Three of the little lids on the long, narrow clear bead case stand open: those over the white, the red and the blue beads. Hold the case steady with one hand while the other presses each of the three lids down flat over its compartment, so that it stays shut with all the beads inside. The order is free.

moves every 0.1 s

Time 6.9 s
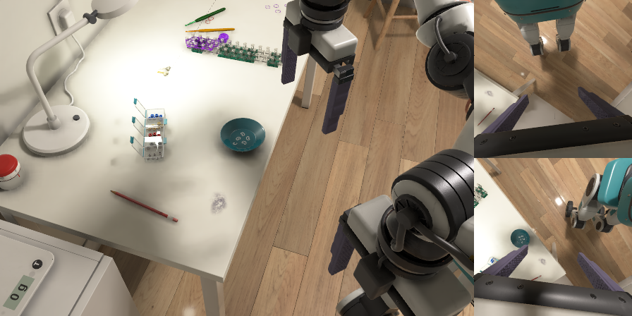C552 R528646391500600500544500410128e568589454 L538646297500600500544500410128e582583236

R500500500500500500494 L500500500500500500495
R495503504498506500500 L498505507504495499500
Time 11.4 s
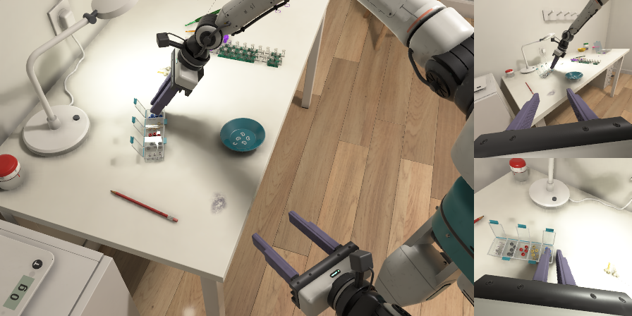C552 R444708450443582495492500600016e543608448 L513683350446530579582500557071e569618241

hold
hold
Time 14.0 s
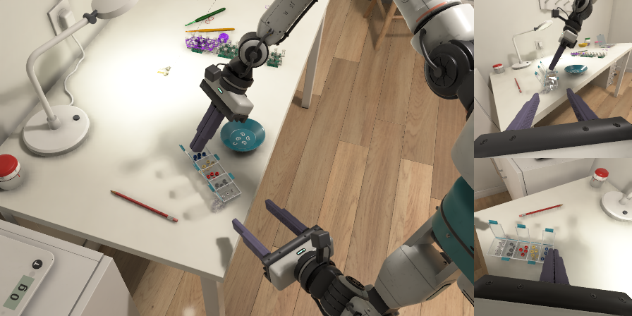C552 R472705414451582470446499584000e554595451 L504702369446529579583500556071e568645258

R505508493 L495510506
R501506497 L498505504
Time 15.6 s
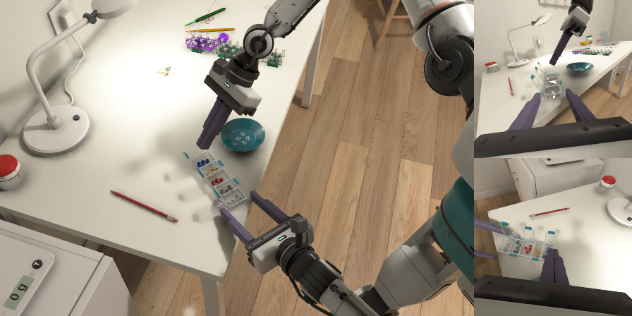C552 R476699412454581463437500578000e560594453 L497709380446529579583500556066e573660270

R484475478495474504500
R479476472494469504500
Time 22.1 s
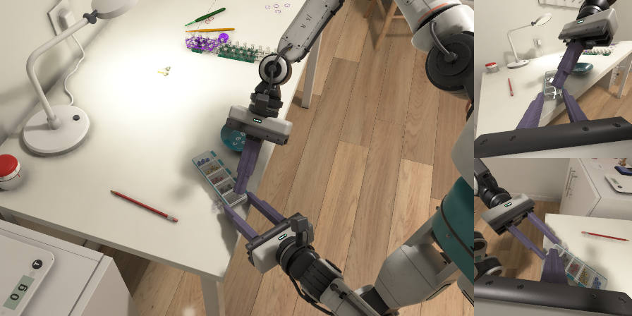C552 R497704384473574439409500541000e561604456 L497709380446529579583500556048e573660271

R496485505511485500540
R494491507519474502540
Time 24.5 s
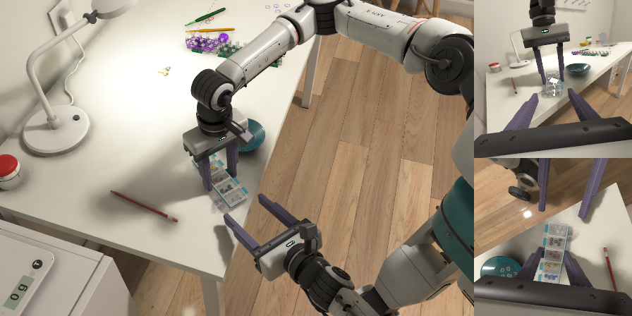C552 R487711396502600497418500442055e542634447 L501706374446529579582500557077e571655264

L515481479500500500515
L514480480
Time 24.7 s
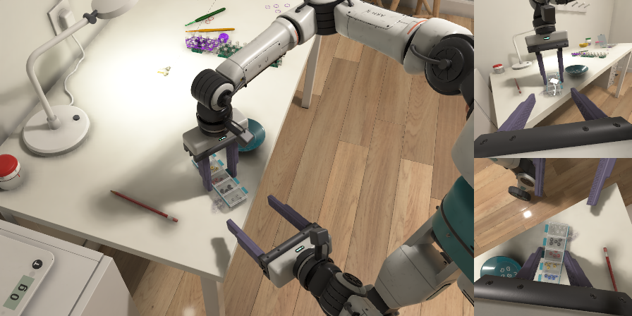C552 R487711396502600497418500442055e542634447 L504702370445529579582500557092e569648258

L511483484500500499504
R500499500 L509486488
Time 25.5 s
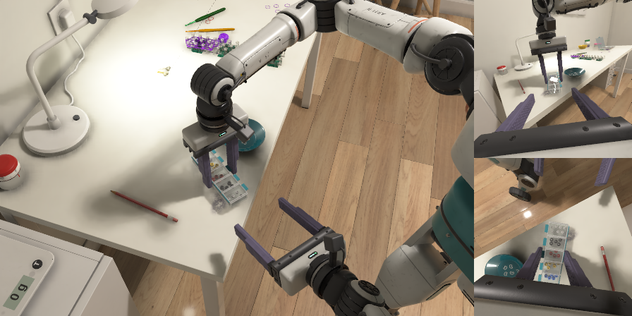C552 R487708396502600497418500442055e542633447 L508696364446530579582500557096e568639251

R492500506500503500500
R484500513500506500500
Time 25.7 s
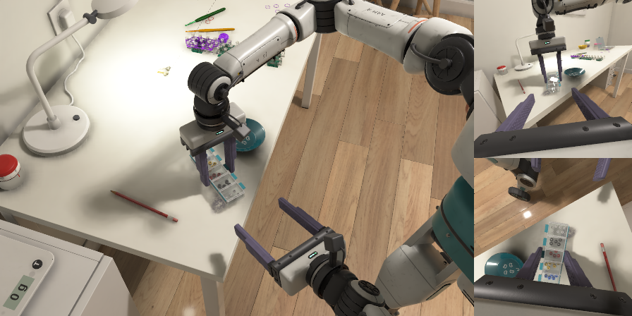C552 R486708397502600497417500444055e542633447 L508696364446530579582500557096e568639251

R476500520500509500500
R471500524500511500500
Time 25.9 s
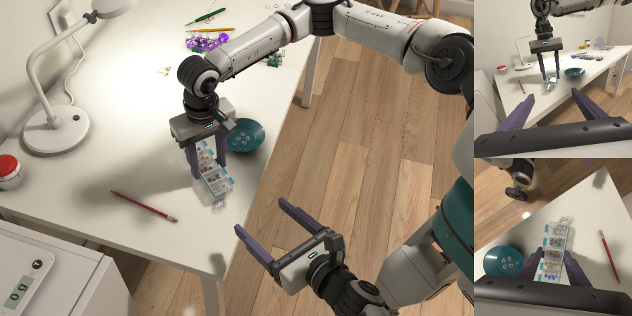C552 R479708403502600497413500451055e541634446 L508696364446530579582500557096e568639251

R469500526500512500500
R468500527501512501500
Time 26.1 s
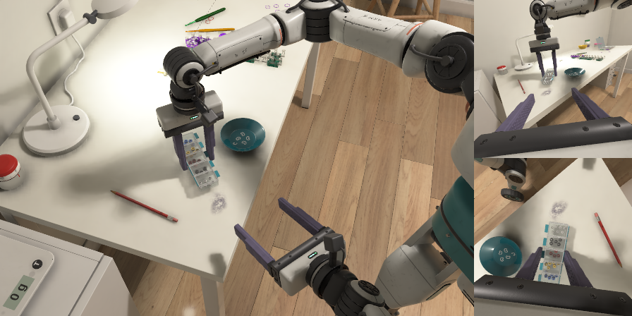C552 R472708409502600496408501460055e539637444 L508696364446530579582500557096e568639251

R468500527501512501500
R468500527501512501500
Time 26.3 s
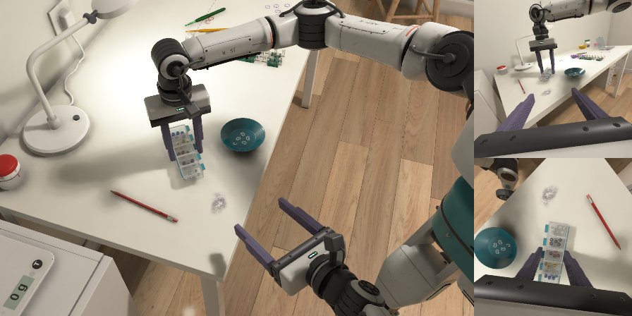C552 R465708415502600496405501469055e536639441 L508696364446530579582500557096e568639251

R468500527501512501500
R468499527501512501500
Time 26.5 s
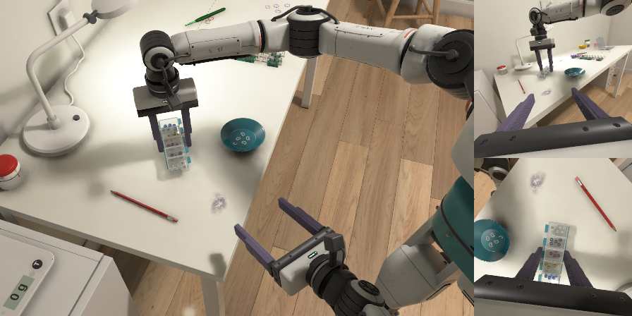C552 R458708421502600496403501478055e532641436 L508696364446530579582500557096e568639251

R468499527501512501500
R470501525501511501500
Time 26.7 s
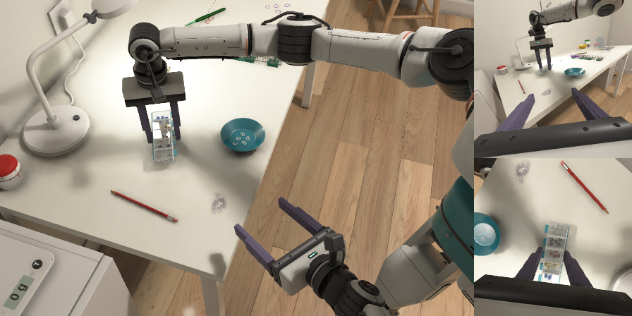C552 R451708427501600495401501487055e527641430 L508696364446530579582500557096e568639251

R479505518501507501500
R488508510502504501500
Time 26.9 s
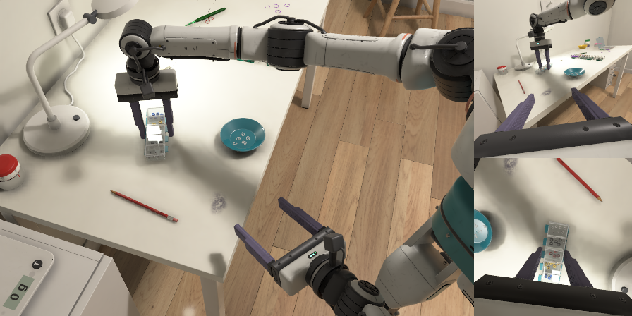C552 R448709430501600496400501491055e522639424 L508696364446530579582500557096e568639251

R494507505
R498505502
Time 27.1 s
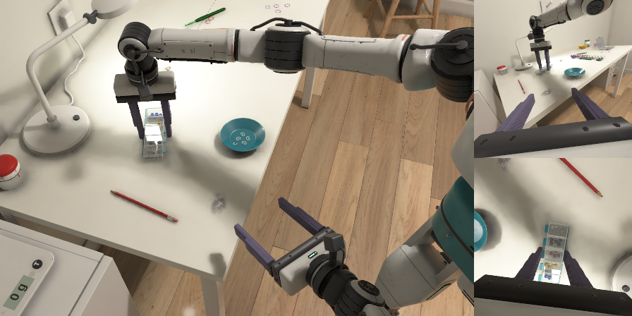C552 R447711431501600497400500492055e521639422 L508696364446530579582500557096e568639251

R499503500
hold
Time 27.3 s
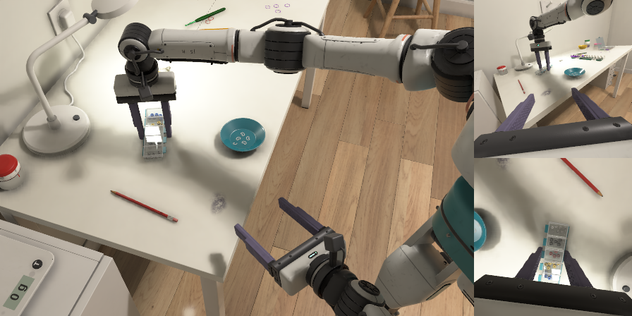C552 R447711431500600497400500492055e521639422 L508696364446530579582500557096e568639251

hold
R500501500500500500530
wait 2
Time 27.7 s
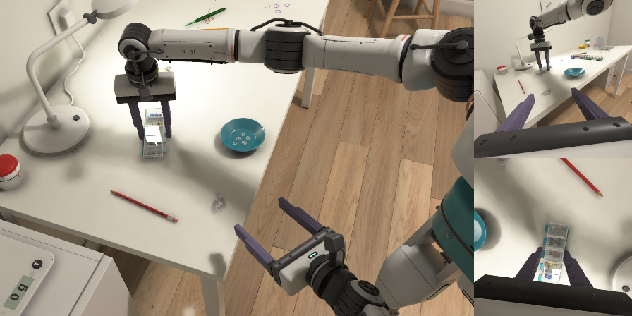C552 R447711431500600497400500492055e521639422 L508696364446530579582500557096e568639251

hold
hold
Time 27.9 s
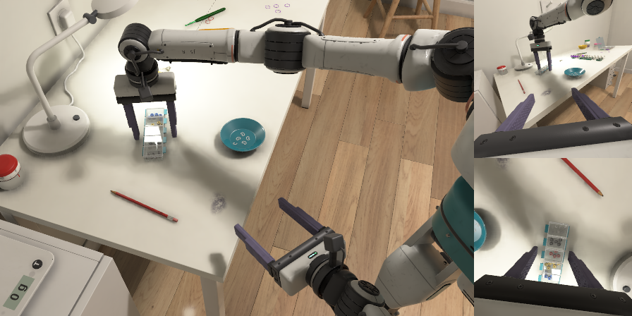C552 R447711431501600497400500492085e521639422 L508696364446530579582500557096e568639251

hold
hold
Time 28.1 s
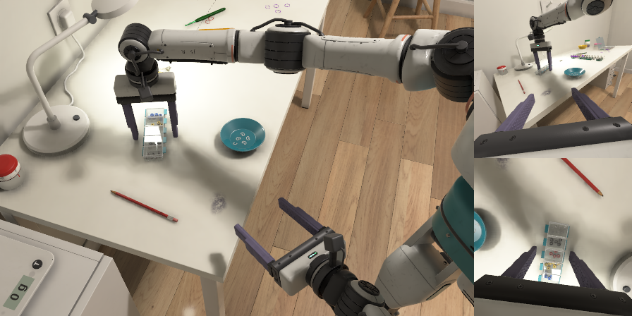C552 R447711431500600497400500492085e521639422 L508696364446530579582500557096e568639251

R500496500
R500491500
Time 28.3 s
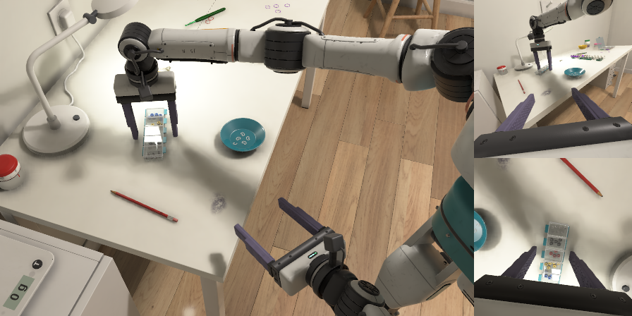C552 R447711431501600497400500492085e521639422 L508696364446530579582500557096e568639251

R500483500
R500475501500500500506
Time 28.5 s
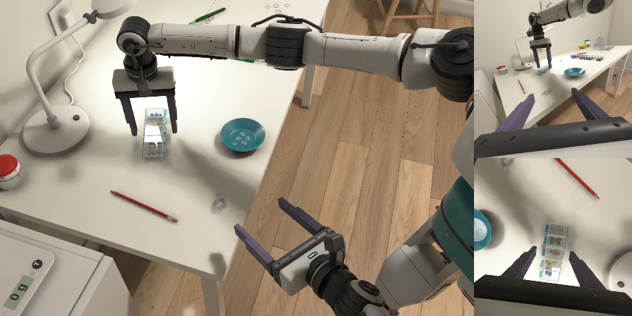C552 R447706431500600497400500492085e521638423 L508696364446530579582500557096e568639251

R500467501
R500462501500500500509
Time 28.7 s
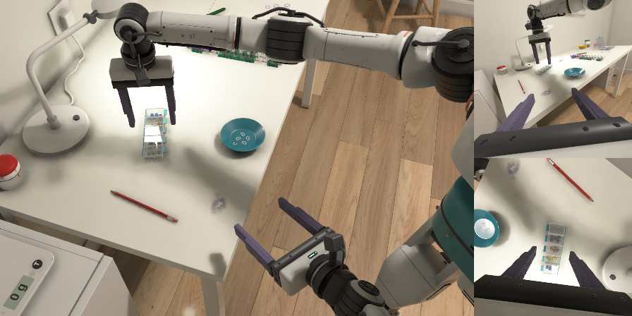C552 R447698431500600497400500492085e521635425 L508696364446530579582500557096e568639250

R500464501
R500470500499500500511
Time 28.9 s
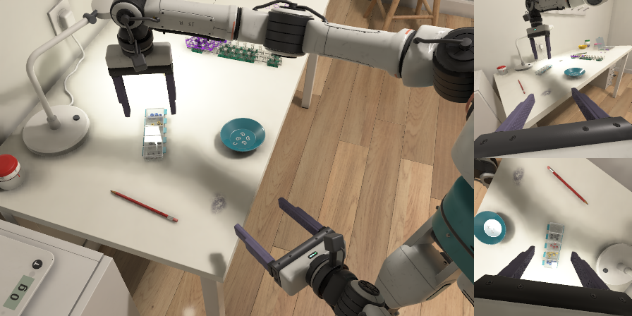C552 R447691431500600497400500492094e521632425 L508696364446530579582500557096e568639250

R500477501
R500483501
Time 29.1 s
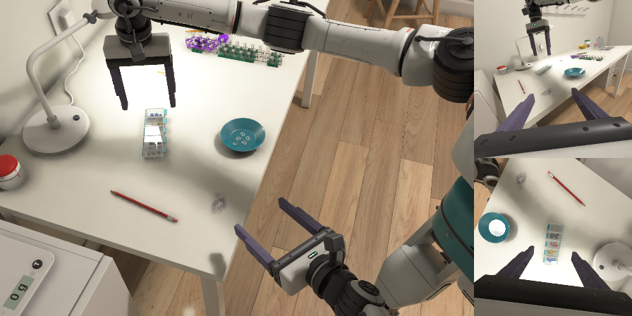C552 R447685431500600496400500492097e521630425 L508696364446530579582500557096e568639250

R500491500
hold
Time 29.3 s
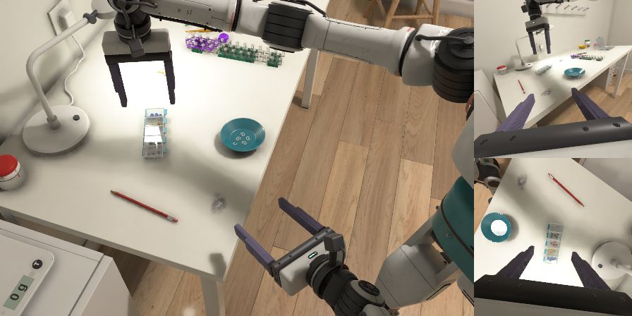C552 R447683431500600496400500492097e520629425 L508696364446530579582500557096e568639250

hold
hold
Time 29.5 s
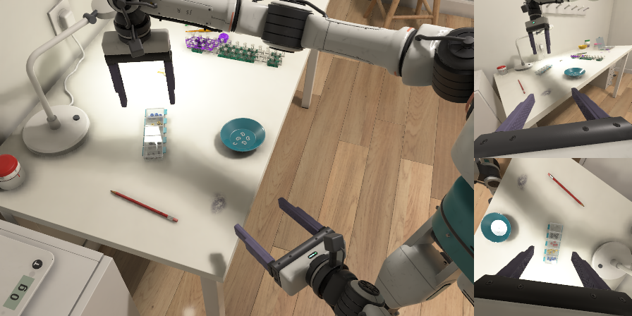C552 R447684431500600496400500492097e520629425 L508696364446530579582500557096e568639251

R500500500
hold
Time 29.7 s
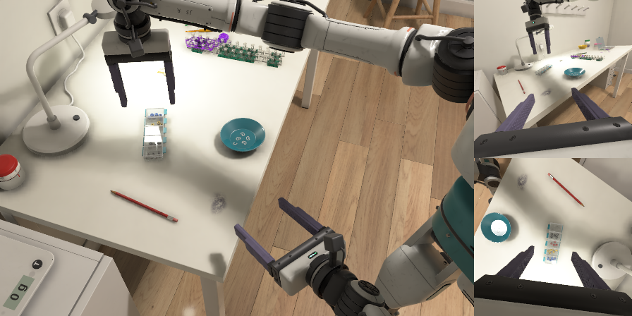C552 R447684431500600496400500492097e520629425 L508696364446530579582500557096e568639251

hold
hold
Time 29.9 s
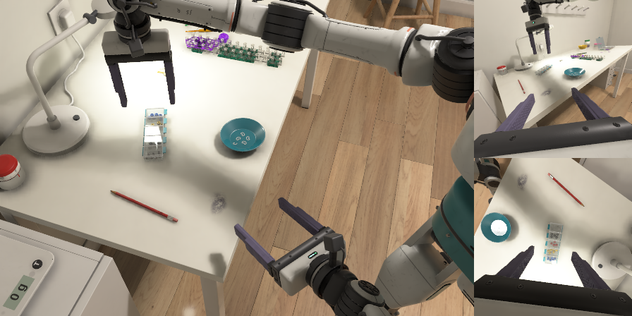C552 R447684431500600496400500492097e520629425 L508696364446530579582500557096e568639251

done
